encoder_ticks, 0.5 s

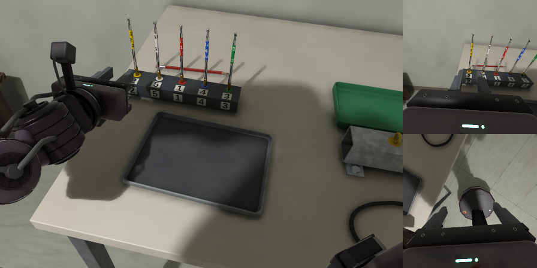R joints 7 -7 -44 98 0 -107 45, 368 71 185, 0 0 -100, 0 -100 0, 110. L joints -30 38 -19 77 60 -19 -118, 314 596 88, 58 77 -26, 80 -60 0, 30. Torso joints 900. Camera 248 114 441, 30 60 -74, 91 -42 3
2123,1974,1544,3161,2047,829,2557,110,1708,2484,1836,2924,2726,1831,702,30,900

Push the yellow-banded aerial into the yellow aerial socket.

2123,1973,1544,3160,2047,830,2557,110,1660,2497,1839,2996,2764,1812,673,30,900
